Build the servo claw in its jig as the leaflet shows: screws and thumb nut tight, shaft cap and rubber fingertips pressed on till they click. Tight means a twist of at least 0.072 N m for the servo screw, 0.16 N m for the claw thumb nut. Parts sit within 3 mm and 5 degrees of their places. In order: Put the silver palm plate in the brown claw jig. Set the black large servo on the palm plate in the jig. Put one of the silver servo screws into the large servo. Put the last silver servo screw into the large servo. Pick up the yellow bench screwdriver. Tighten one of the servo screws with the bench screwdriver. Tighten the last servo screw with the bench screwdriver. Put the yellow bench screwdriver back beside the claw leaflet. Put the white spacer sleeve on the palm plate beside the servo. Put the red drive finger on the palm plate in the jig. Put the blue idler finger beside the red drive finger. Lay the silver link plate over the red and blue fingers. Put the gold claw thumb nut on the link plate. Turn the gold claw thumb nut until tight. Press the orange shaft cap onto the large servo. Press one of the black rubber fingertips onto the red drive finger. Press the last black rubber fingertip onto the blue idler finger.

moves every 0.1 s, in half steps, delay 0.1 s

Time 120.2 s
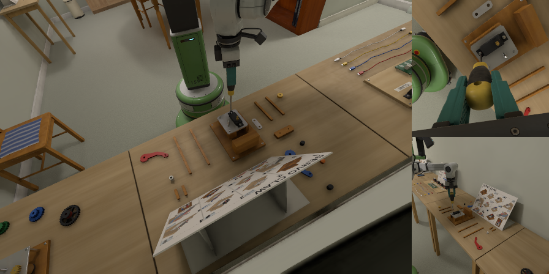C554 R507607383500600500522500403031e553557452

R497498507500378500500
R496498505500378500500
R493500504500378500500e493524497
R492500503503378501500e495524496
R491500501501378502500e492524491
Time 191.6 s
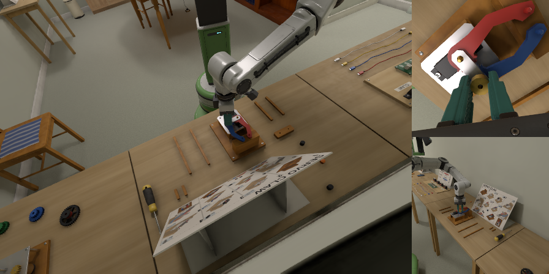C554 R502642367500600500472500404024e572550396

R498500501500620500500
R498500501498620501500e492472488
R498500501498620501500
R498500501500620500500
R498500501500618500500e490476488
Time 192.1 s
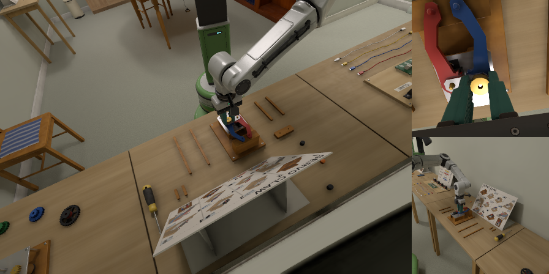C554 R502642367500600500402500481024e569543392

R498500501500604500500
R498500501500562500500
hold
hold
hold
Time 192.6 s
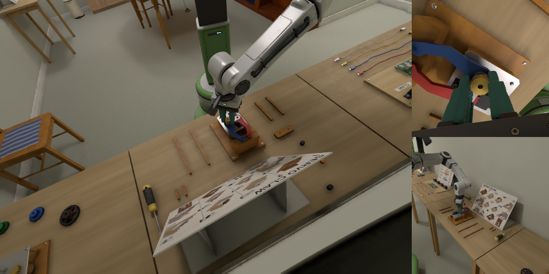C554 R502642367500600500408500540024e568540391

R498500501501500502515
R498500501501500502509
hold
R498500501500498500500
hold
hold
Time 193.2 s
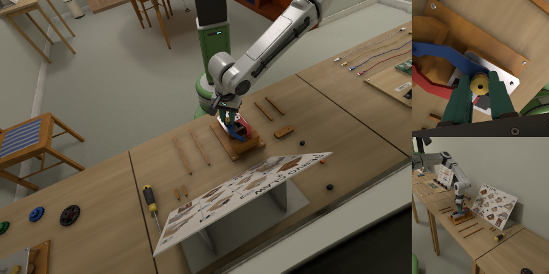C554 R501642367500600500408499540033e568540391

R503500501500498500500
R502500499500464500500
R500498500500418500500e507512507
R500498500500390500500
R500500500500382500500e510524512
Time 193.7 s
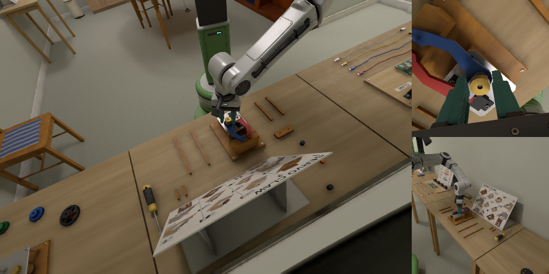C554 R502642367499600500400499502033e569543392

R500500500500380500500
R500500500500380500500e508526512
R500500500500382500500
R498500501500382500500e504526509
R500498500500380500500
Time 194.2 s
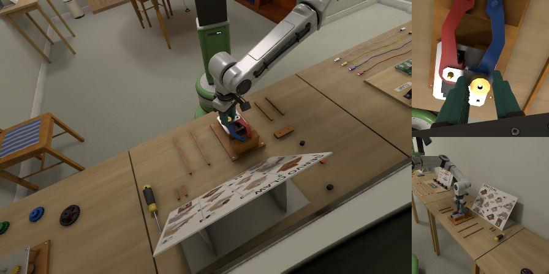C554 R502642367499600500452499412033e572550396

R499498498500380500500
R500500500502382499500e503534512
R500500500502382499500
R502500499500380500500
R501500502500380500500e506538520
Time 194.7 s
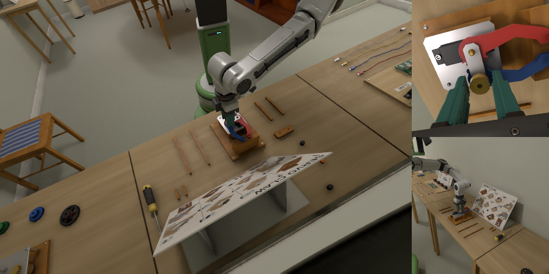C554 R502642367500600500555500417033e574560400

R501500502500382500500
R500500500500382500500
R500500500500380500500e498542518
R500500500502380499500
R500500500502382499500
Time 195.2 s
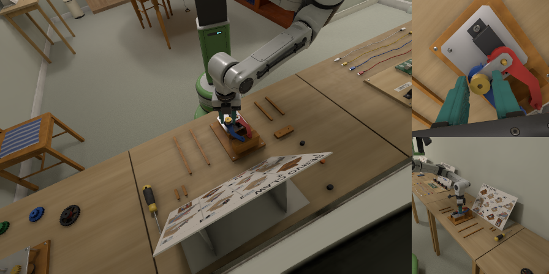C554 R502642367500600500599500511033e574571405

R498500501500382500500e494548523
R499498503499380498500
R499498503500380500500
R500500500500382500500e484552527
R500500500500384500467
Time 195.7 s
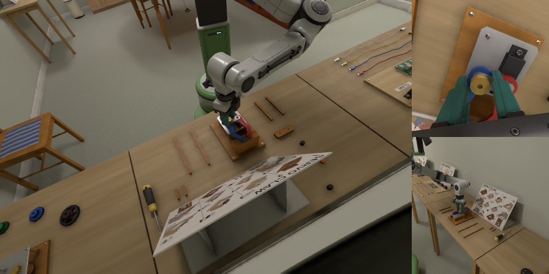C554 R502642367500600501536500593033e571585413

R500500500500416500500e487534516
R498500501500462500500
hold
hold
hold
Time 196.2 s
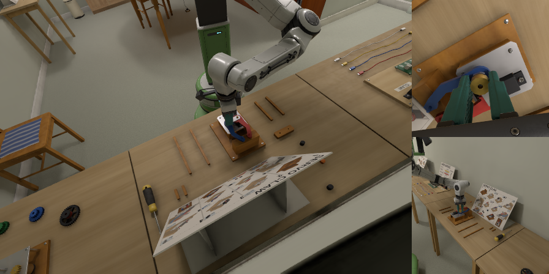C554 R502642367500600501488499599025e569589415

hold
R500500500500534500500
R500500500500582500500
R500500500499612498500e517446472
R500500500500618500500
R500500500500618500500e513444472
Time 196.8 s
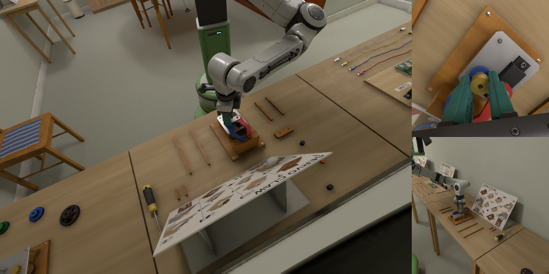C554 R502642367500600500547499588024e572580410

R500500500500618500500
R500500500500620500500
R500500500500620500500e506450477
R500500500500620500500
R500500500500618500500
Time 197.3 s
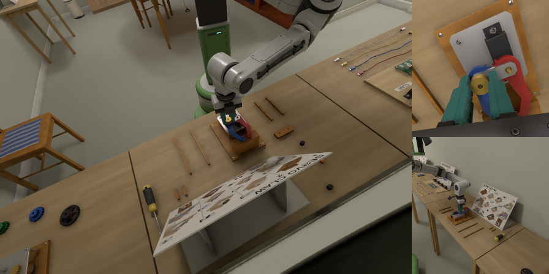C554 R502642367500600500600500500024e574567403

R499500498498618501500e498456479
R499500498498620501500
R500500500500620500500
R500500500500618500500e495462482
R500500500500618500500
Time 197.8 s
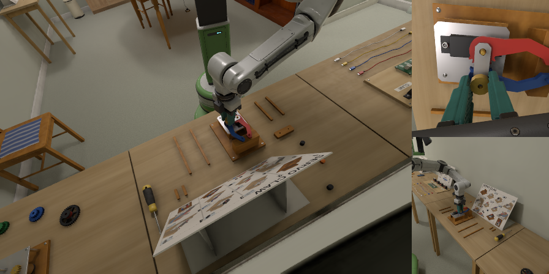C554 R502642367500600500555500417024e573558399

R500500500500620500500e492460481
R500500500500620500500
R500500500500620500500
R500500500498620501500e492472488
R498500501500618500500
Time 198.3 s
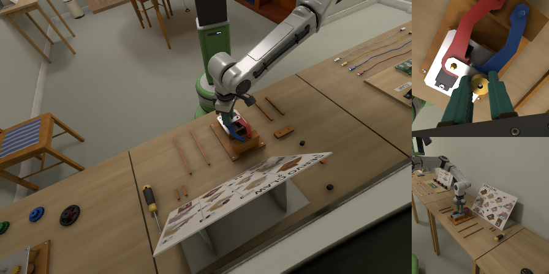C554 R502643367500600500442500418024e571547394

R498500501500618500500
R498500501498620501500e490474488
R500500500500620500500
R500500500500618500500
R500500500501584502500e494482492
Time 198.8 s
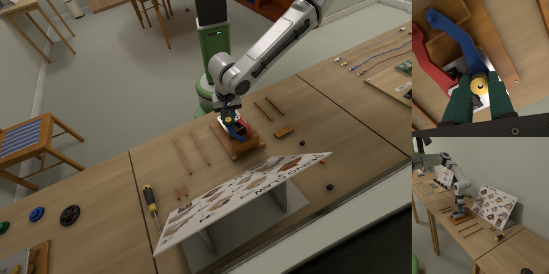C554 R502643367500600500401500513024e568541391

R498500501500538500500
hold
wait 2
R500500500500500500514
R500500500500500500509
hold
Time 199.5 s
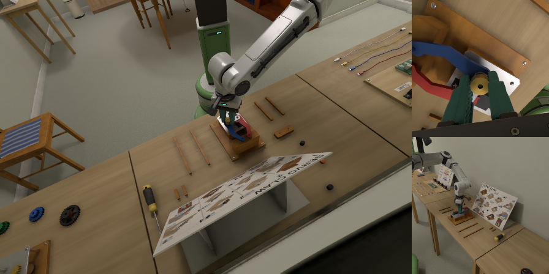C554 R502643367500600500408500540024e567539390

hold
hold
hold
R500498500500478500500
R498498501500434500500
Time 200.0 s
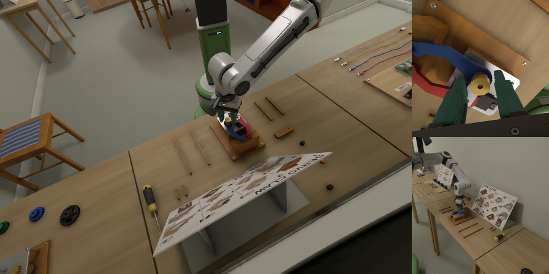C554 R502643367500600500406500534036e568540390

R498500501500398500500
R500500500500384500500e513522513
R502500499500382500500
R499498498500384500500
R498500501500384500500e507524510
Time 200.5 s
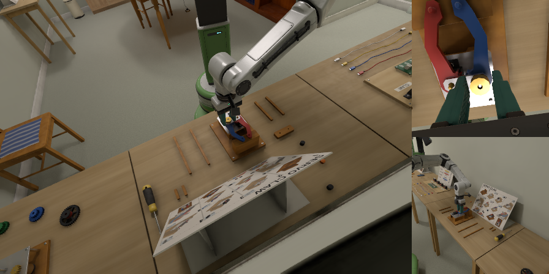C554 R502643367499600500421499439033e571547394

R500500500500384500500
R500500500500382500500
R500498500500382500500e507530514
R500498500500384500500
R500500500500384500500
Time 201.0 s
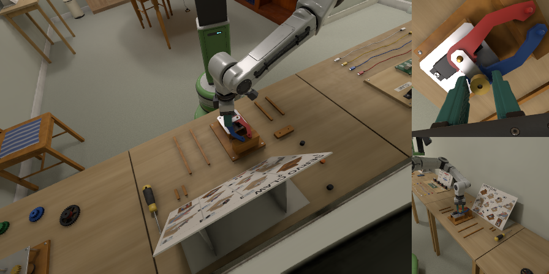C554 R501642367499600499515499401033e573554398

R502500499502382499500e505536516
R500500500502382499500
R500500500500384500500e500536514
R501500502500384500500
R501498502500384500500
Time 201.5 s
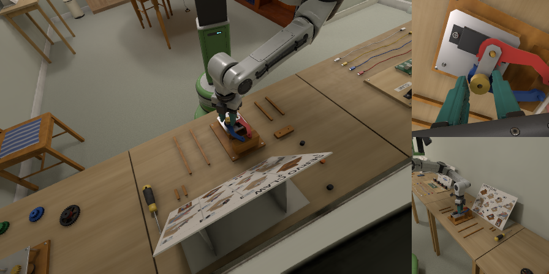C554 R502642367500600500594500466033e574564402

R500500500500382500500e498540518
R500500500502382499500
R500500500502384499500
R498500501500384500500e494548523
R499500503499384498500
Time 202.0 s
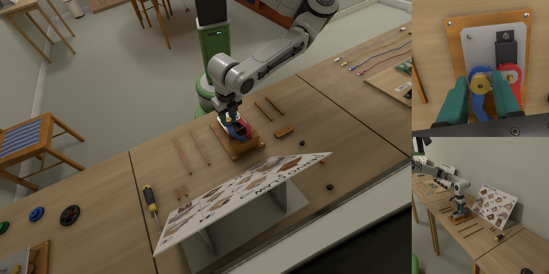C554 R502643367500600501575500566033e573576408

R501500502500404500467
R500500500500448500500
hold
hold
hold
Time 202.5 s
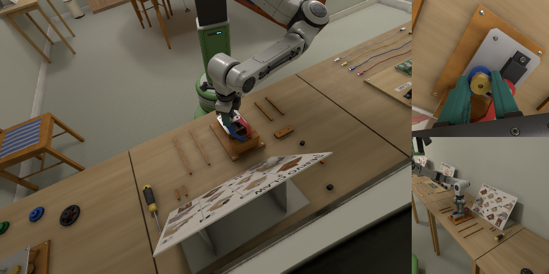C554 R502643367500600501539499592025e572582411

hold
R498498501500522500500
R498498501500568500500e511464483
R500498500500604500500
R500498500500616500500
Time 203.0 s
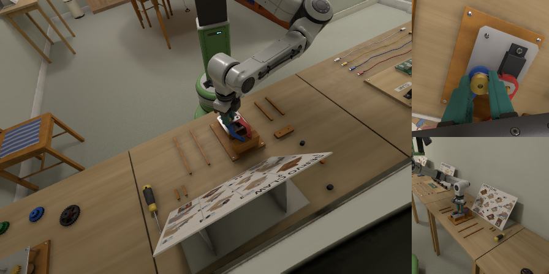C554 R502643367500600500574499567024e573576408

R500498500500618500500e508448476
R500498500500618500500
R500498500500618500500
R498498501500618500500e500456478
R500498500500618500500
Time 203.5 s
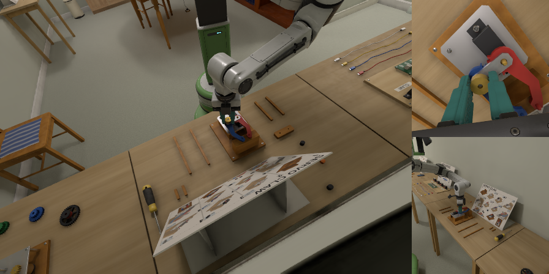C554 R502643367500600500594499467024e574564402

R500498500500618500500e498454479
R500498500500618500500
R500498500500618500500
R500498500500618500500e493464483
R498498501500618500500
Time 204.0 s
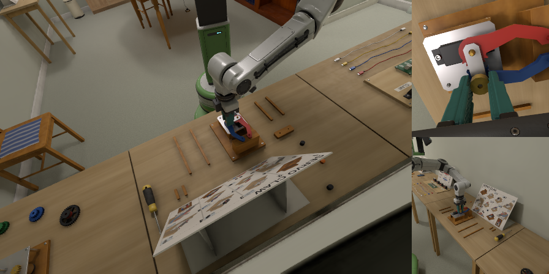C554 R502643367500600500515500401024e573554397

R500498500500618500500e491462482
R500498500500618500500
R500498500500620500500
R500498500500620500500e491470487
R500498500500618500500
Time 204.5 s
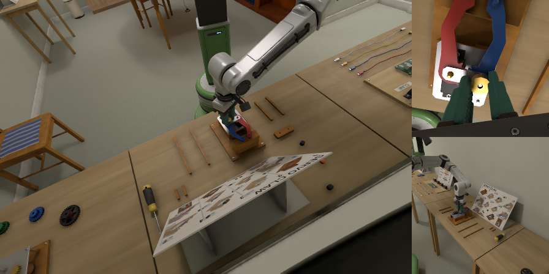C554 R502643367499600500420500441024e570546393

R500498500500618500500
R500498500500596500500e490476488
R500498500500552500500
hold
R498498501
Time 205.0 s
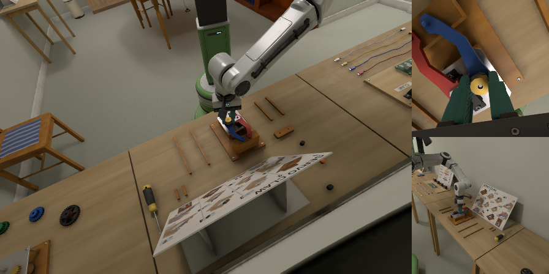C554 R502643367500600500400500501025e568541391

hold
hold
hold
R498498501498502501515
R498498501498502501508
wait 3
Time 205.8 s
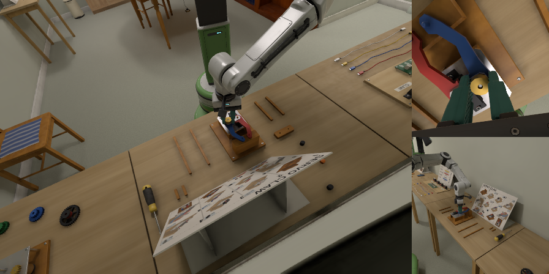C554 R502643367500600500400500501029e568541391

R500500500
hold
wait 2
Re502508503
Re510524512
Re514536517
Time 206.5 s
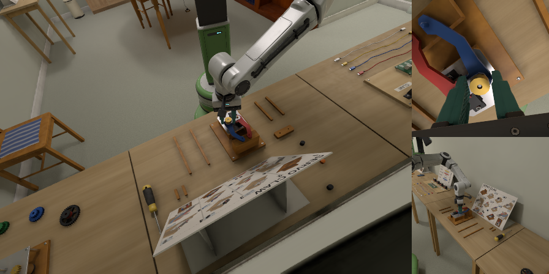C554 R502643367499600500400499502033e569543392

R500496500e515536519
R508474497e516516521
R517450493499498498500e524508530
R548456478495490496500e537522550
R579480464489484495500e546530566
